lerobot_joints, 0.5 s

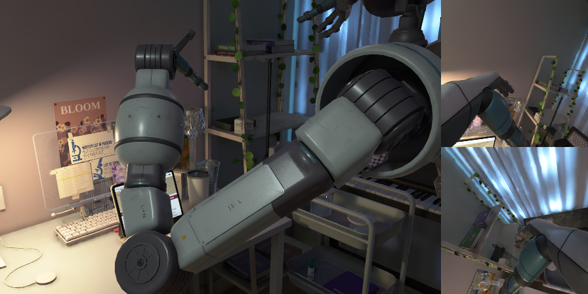R joints 27 127 22 134 -98 74 -9, 579 -352 1432, 81 22 -54, 6 -95 -30, 119, tips 21 -12 152, 30 128 154, 6 129 154. L joints 57 41 -6 126 72 -63 54, 650 144 1306, 15 -85 -51, -94 3 -34, 119, tips 21 12 152, 30 -128 154, 6 -129 154. Torso joints 493. Camera -278 913 1459, 69 -67 -29, -70 -72 0
{"right_j1.pos": 27.4, "right_j2.pos": 126.6, "right_j3.pos": 21.7, "right_j4.pos": 133.7, "right_j5.pos": -98.2, "right_j6.pos": 74.5, "right_j7.pos": -9.0, "right_grip.pos": 100, "right_thumb_x.pos": 21.4, "right_thumb_y.pos": -12.0, "right_thumb_z.pos": 152.3, "right_index_x.pos": 29.9, "right_index_y.pos": 127.7, "right_index_z.pos": 154.0, "right_middle_x.pos": 5.8, "right_middle_y.pos": 129.0, "right_middle_z.pos": 154.5, "left_j1.pos": 56.5, "left_j2.pos": 41.3, "left_j3.pos": -5.7, "left_j4.pos": 125.9, "left_j5.pos": 71.6, "left_j6.pos": -63.2, "left_j7.pos": 54.3, "left_grip.pos": 100, "left_thumb_x.pos": 21.5, "left_thumb_y.pos": 12.0, "left_thumb_z.pos": 152.3, "left_index_x.pos": 29.9, "left_index_y.pos": -127.7, "left_index_z.pos": 154.0, "left_middle_x.pos": 5.8, "left_middle_y.pos": -128.9, "left_middle_z.pos": 154.4, "t1.pos": 492.9}

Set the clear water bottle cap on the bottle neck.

{"right_j1.pos": 25.8, "right_j2.pos": 113.9, "right_j3.pos": 10.3, "right_j4.pos": 141.1, "right_j5.pos": -119.9, "right_j6.pos": 64.6, "right_j7.pos": -20.2, "right_grip.pos": 82, "right_thumb_x.pos": 21.7, "right_thumb_y.pos": 2.6, "right_thumb_z.pos": 154.2, "right_index_x.pos": 29.9, "right_index_y.pos": 116.7, "right_index_z.pos": 154.9, "right_middle_x.pos": 5.8, "right_middle_y.pos": 118.7, "right_middle_z.pos": 154.5, "left_j1.pos": 58.0, "left_j2.pos": 39.0, "left_j3.pos": -18.5, "left_j4.pos": 128.4, "left_j5.pos": 57.6, "left_j6.pos": -67.9, "left_j7.pos": 56.4, "left_grip.pos": 70, "left_thumb_x.pos": 21.7, "left_thumb_y.pos": -8.1, "left_thumb_z.pos": 153.3, "left_index_x.pos": 29.8, "left_index_y.pos": -108.4, "left_index_z.pos": 155.0, "left_middle_x.pos": 5.8, "left_middle_y.pos": -108.2, "left_middle_z.pos": 154.4, "t1.pos": 492.8}
